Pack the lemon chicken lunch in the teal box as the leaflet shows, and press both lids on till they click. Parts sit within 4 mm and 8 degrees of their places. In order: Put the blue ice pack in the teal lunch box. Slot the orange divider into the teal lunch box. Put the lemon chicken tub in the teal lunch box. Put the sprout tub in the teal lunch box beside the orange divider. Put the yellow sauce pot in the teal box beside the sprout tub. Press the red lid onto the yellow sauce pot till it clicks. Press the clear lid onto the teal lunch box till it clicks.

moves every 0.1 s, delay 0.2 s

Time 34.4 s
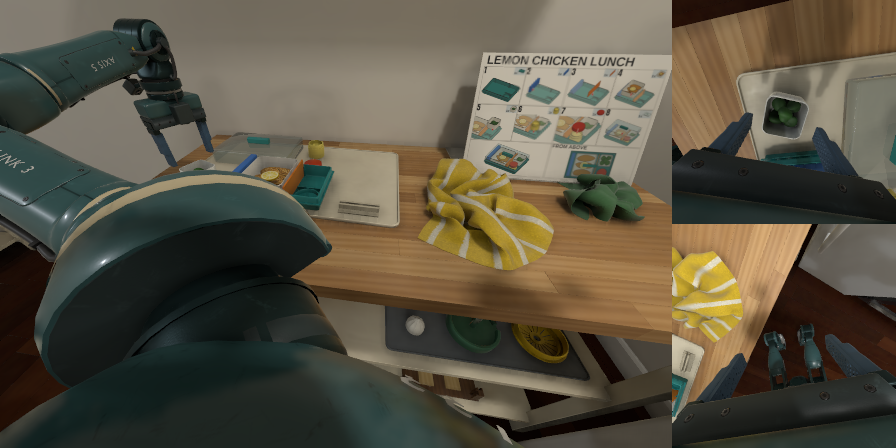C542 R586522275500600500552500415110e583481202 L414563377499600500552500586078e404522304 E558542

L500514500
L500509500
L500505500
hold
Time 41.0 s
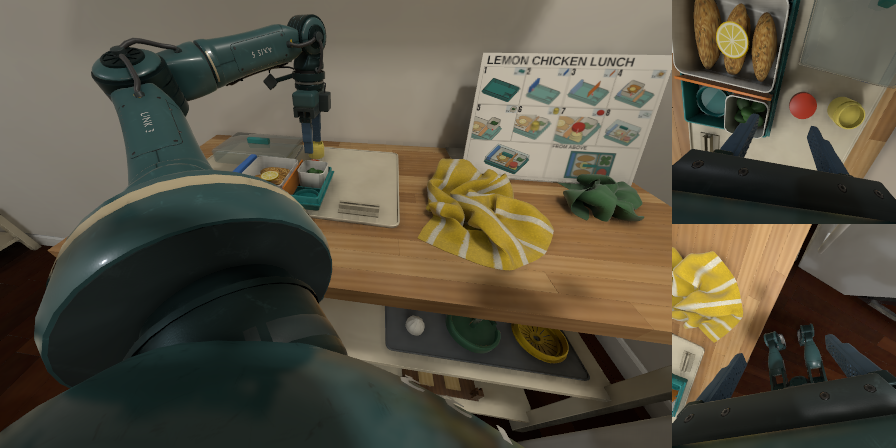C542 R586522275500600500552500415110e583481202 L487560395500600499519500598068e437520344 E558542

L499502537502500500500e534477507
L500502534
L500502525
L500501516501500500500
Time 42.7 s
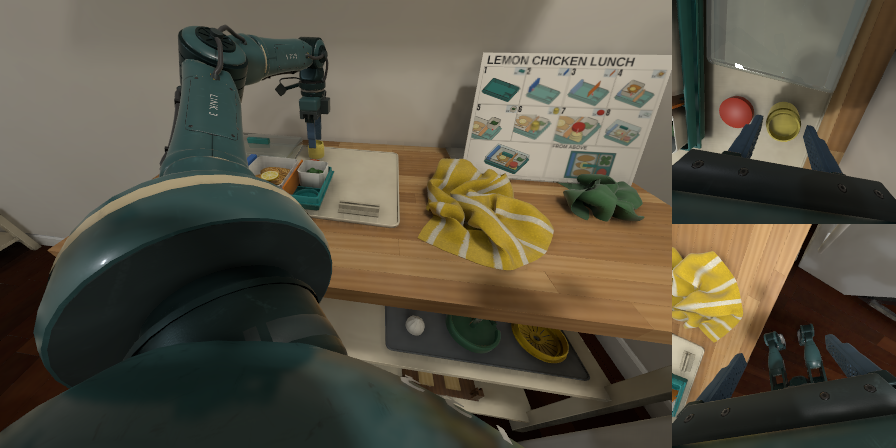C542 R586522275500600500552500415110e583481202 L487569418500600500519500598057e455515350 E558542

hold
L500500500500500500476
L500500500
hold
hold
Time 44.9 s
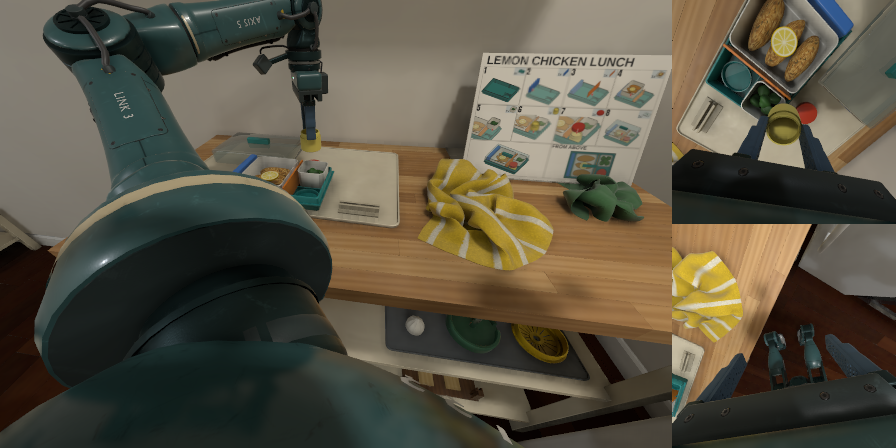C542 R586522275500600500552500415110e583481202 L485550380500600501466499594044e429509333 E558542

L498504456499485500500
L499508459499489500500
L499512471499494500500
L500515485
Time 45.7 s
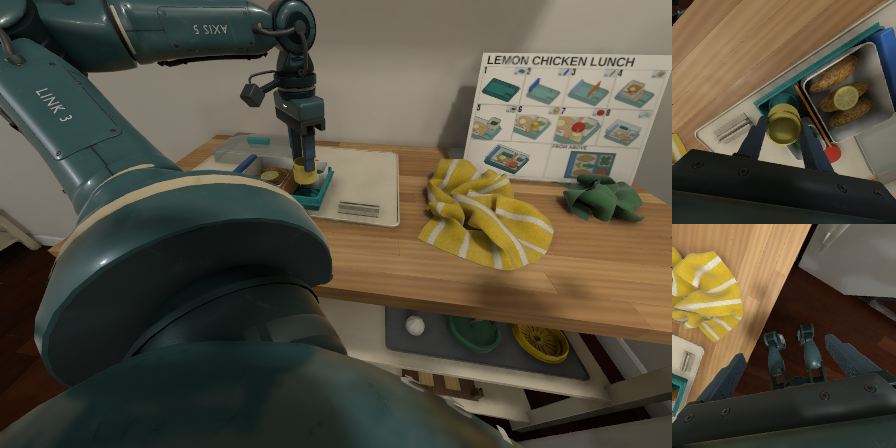C542 R586522276500600500552500415110e583481202 L484557357500600500444500583044e420505320 E558542

hold
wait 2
L499503500
L498507500
L498512500
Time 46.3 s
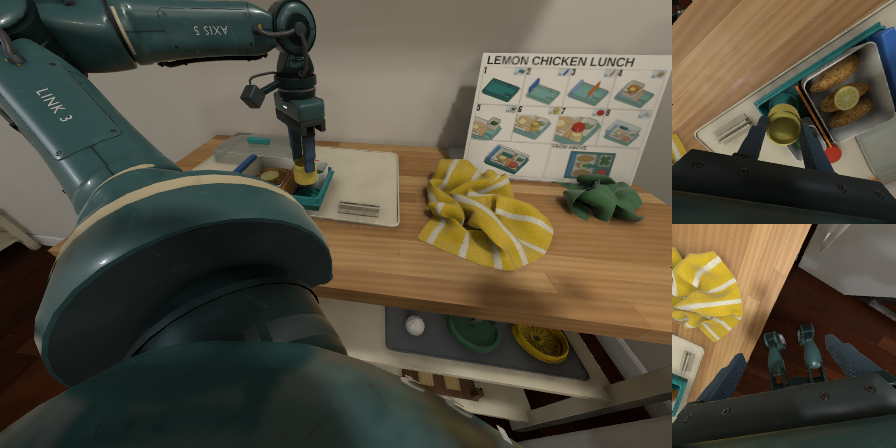C542 R586522275500600500552500415110e583481202 L484557357500600500444500583044e420505320 E558542

L499515500
L500516500
L500516500
L500515499
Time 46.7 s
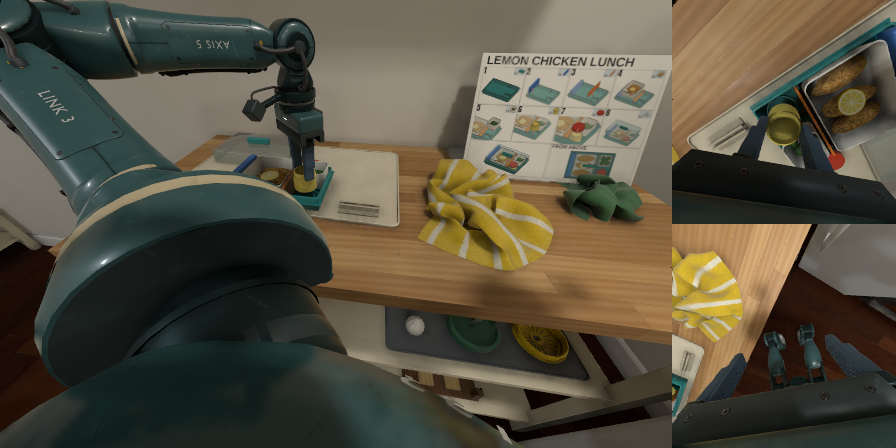C542 R586522275500600500552500415110e583481202 L483563357500600500444500583044e419506320 E558542

L500513500
L499509500
L500506500
L500503500
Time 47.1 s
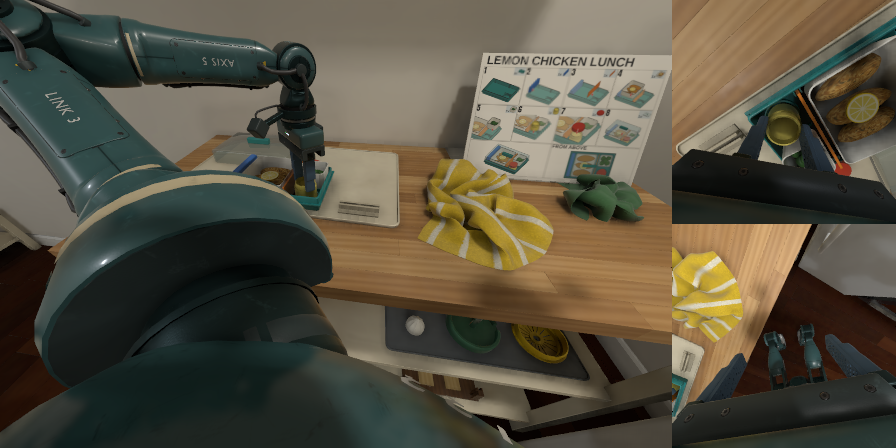C542 R586522275500600500552500415110e583481202 L483569357500600500444500583044e419507321 E558542

hold
hold
L500501500500500500510
L500501500500500500508
hold
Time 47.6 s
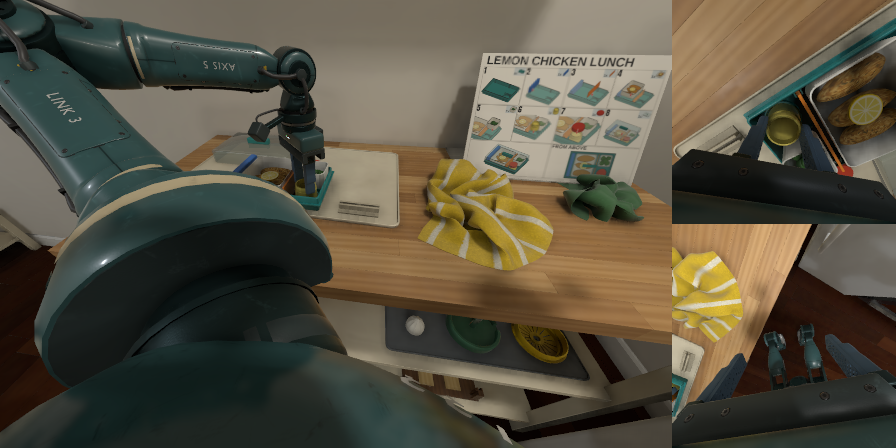C542 R586522275500600500552500415110e583481202 L483570357500600500444500583045e419507321 E558542

hold
L500493500
L500482500
L500475509500499500505
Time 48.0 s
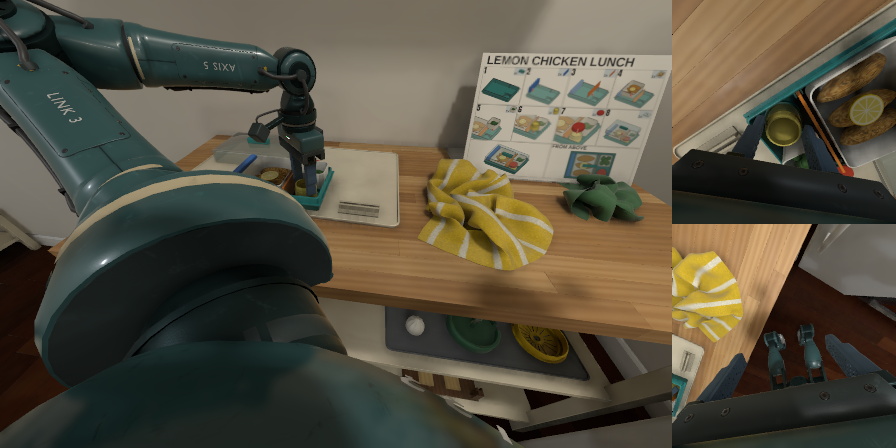C542 R586522275500600500552500415110e583481202 L483570357500600500444500583052e419507321 E558542

L501475525
L502484539500500500510
L502497547
L501505551500500500505
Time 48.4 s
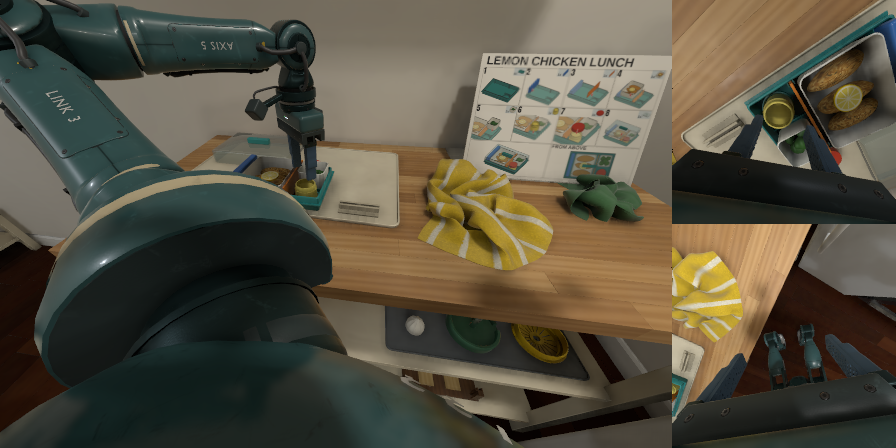C542 R586522276500600500552500415110e583481202 L484559365500600500444500583061e422507325 E558542

L501506553
L501506549
L501506542
L500505531501499501500
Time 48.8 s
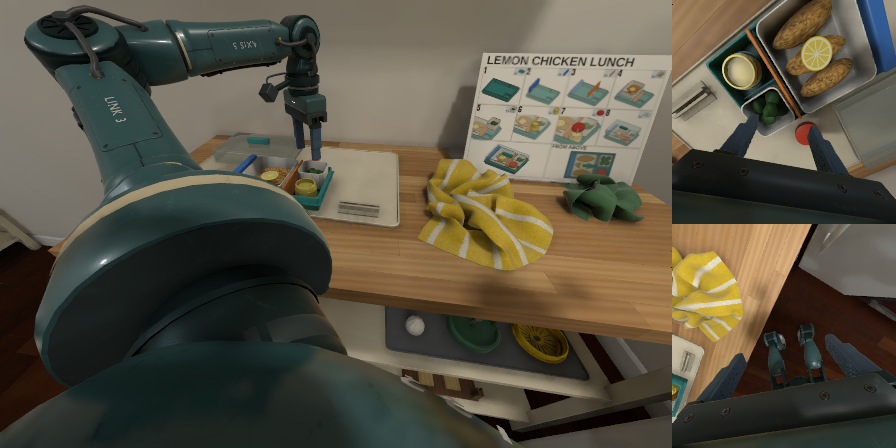C542 R586522275500600500552500415110e583481202 L484560386500600500444501583069e431514337 E558542

L499503520
L500501512501500500500
hold
hold
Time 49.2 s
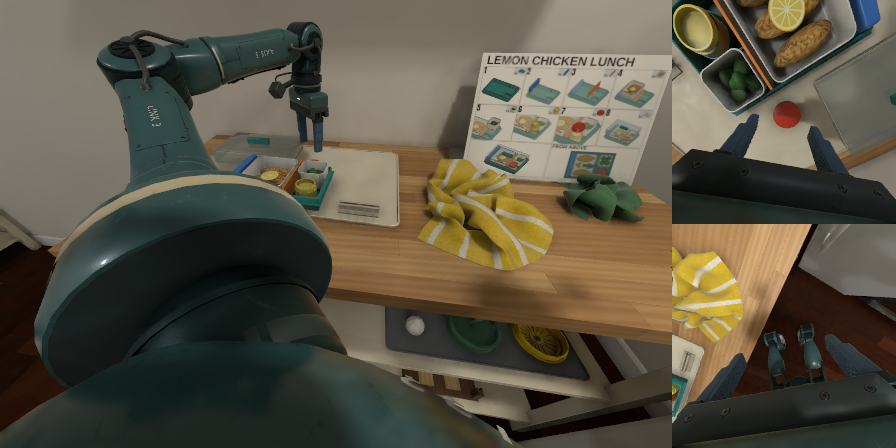C542 R586522275500600500552500415110e583481202 L485562398500600500443500582069e436517342 E558542

hold
hold
hold
L500507500500500500497
L501515500500500500495
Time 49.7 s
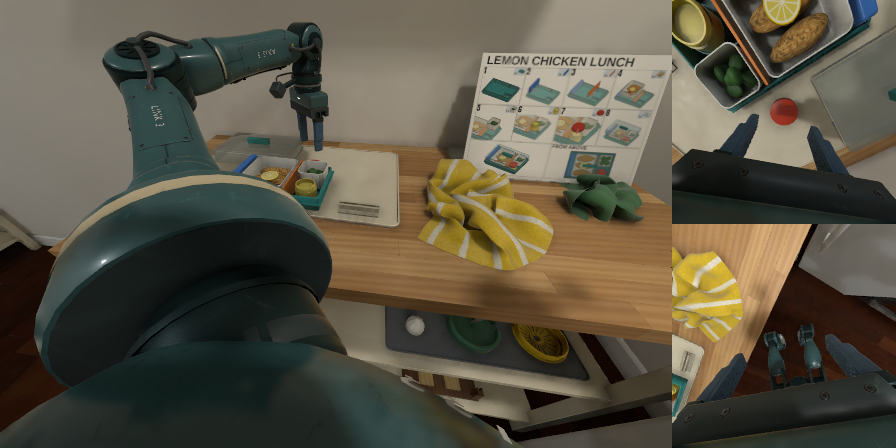C542 R586522275500600500552500415110e583481202 L485562399500600500444500583069e436517342 E558542

L501522500
L500525500
L500525500
L500522500500501500500
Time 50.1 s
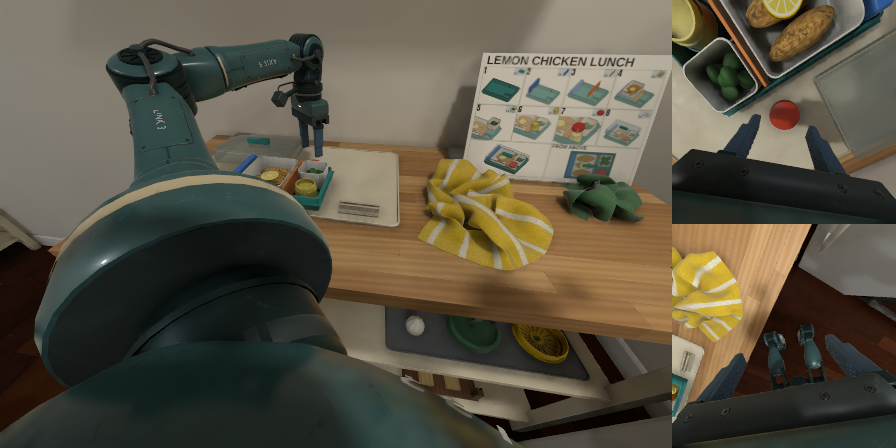C542 R586522275500600500552500415110e583481202 L485569399500600500444500583064e435520343 E558542

L500516500
L500511500
L500506500
hold
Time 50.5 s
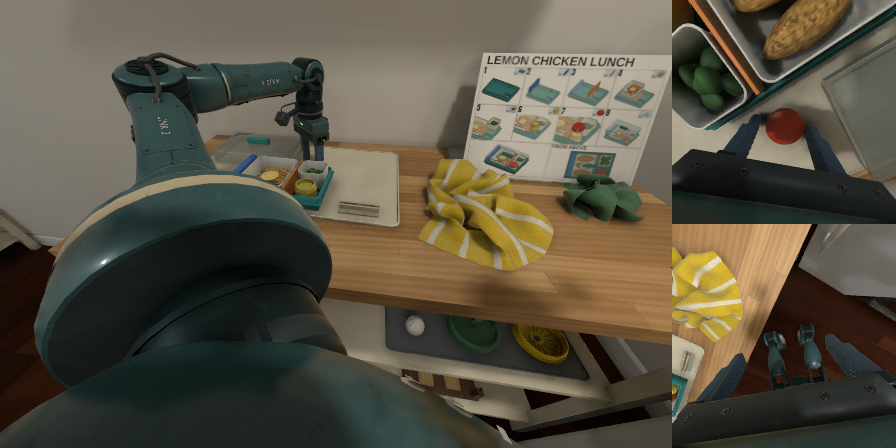C542 R586522275500600500552500415110e583481202 L485577399500600500444500583064e435523343 E558542

hold
L500500500500500500476
hold
hold
hold
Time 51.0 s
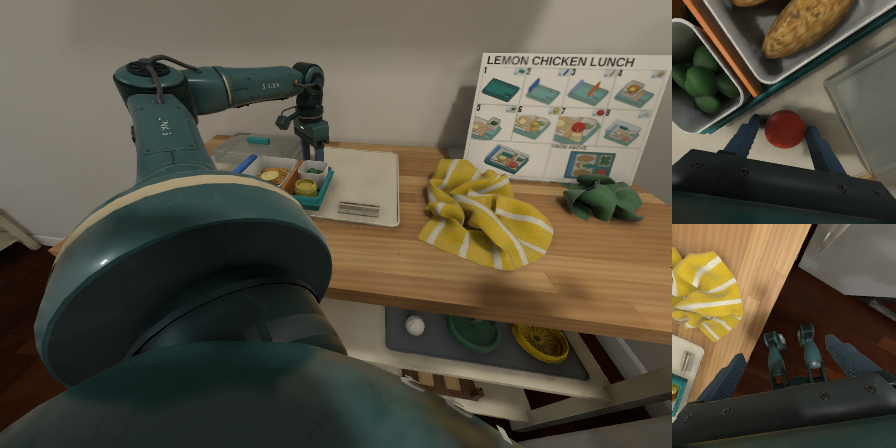C542 R586522275500600500552500415110e583481202 L485578399500600500444500583058e435523343 E558542

hold
hold
L500499500
L500491500
L500480500
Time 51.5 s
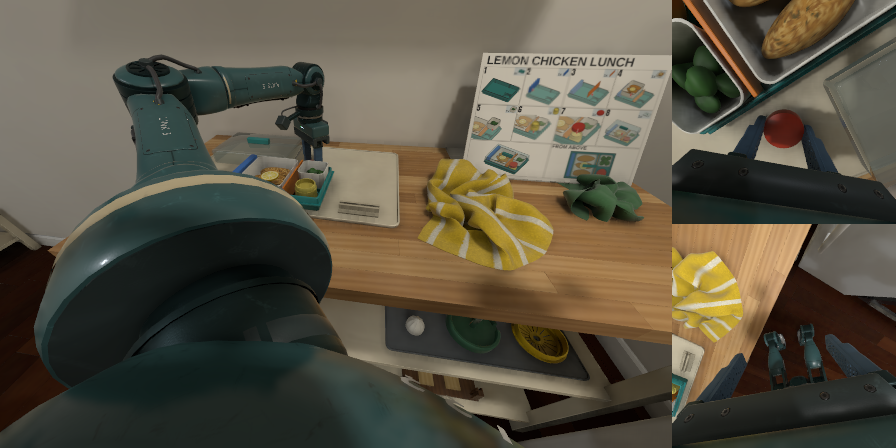C542 R586522275500600500552500415110e583481202 L485578399500600500444500583050e435523343 E558542

L500468499
L500460494
L500463480
L501473466
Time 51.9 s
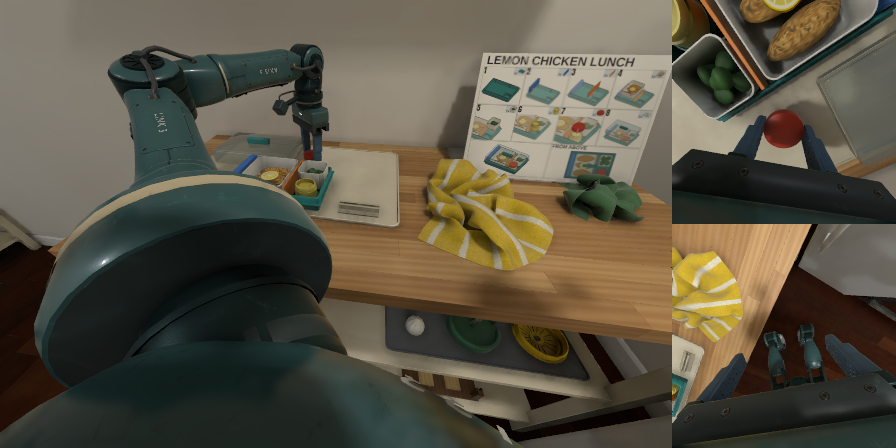C542 R586522275500600500552500415110e583481202 L485565398500600500444500583050e435519342 E558542

L500485456
L499495450
L499499449
L499500450
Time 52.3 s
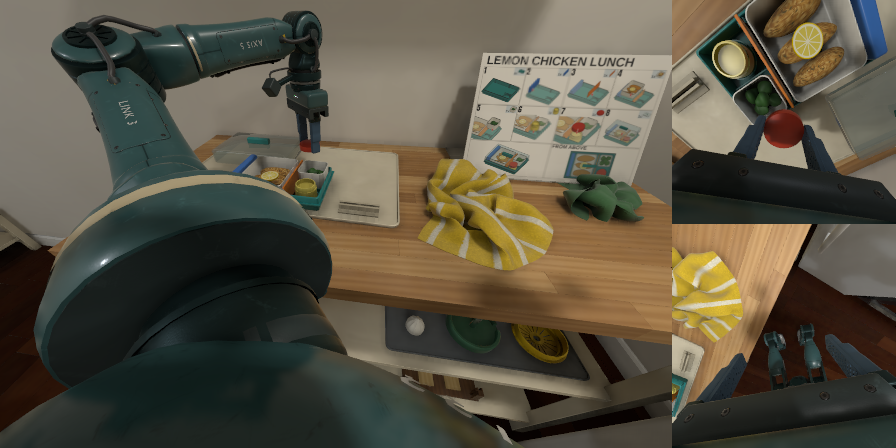C542 R586522275500600500552500415110e583481202 L485558380500600501444499583050e427512333 E558542

L499504455
L499508463
L500511475
L500512487
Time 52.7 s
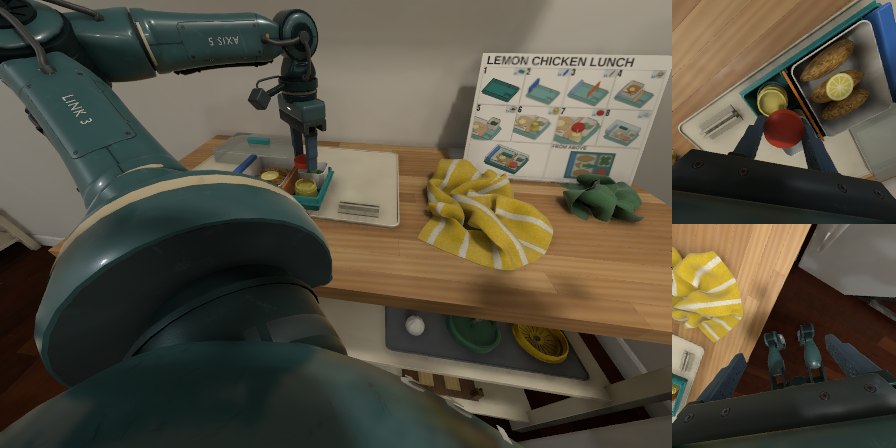C542 R586522276500600500552500415110e583481202 L484560361500600500444499583050e420508323 E558542

L500509495
L500505498
hold
hold
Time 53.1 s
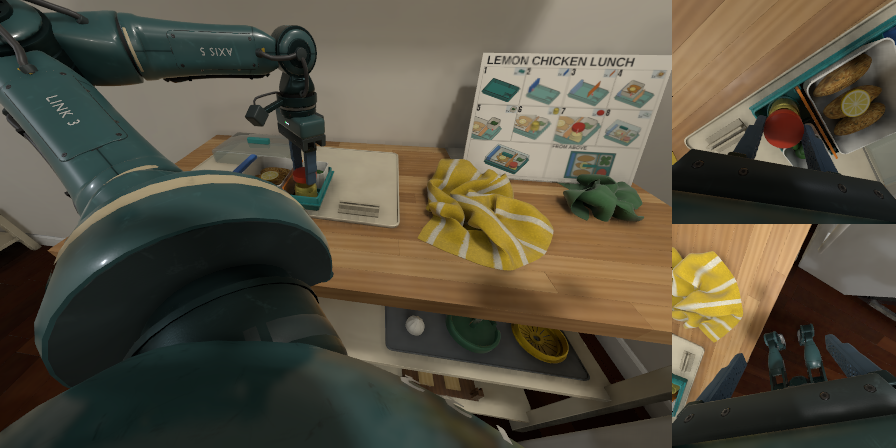C542 R586522276500600500552500415110e583481202 L484564357500600500444500583050e419508321 E558542

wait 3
L499503501
L499507501
L499510500
L500510500
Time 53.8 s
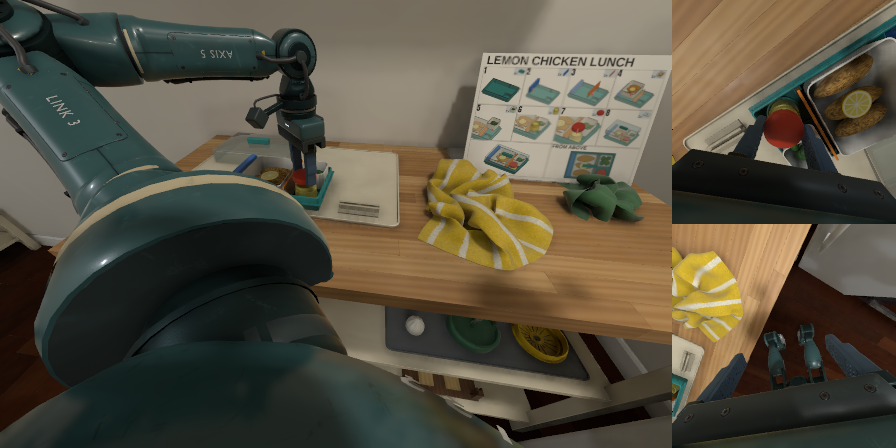C542 R586522275500600500552500415110e583481202 L484565358500600500444500583050e419508322 E558542

L500510500
L500510500
L500508500
L500506500
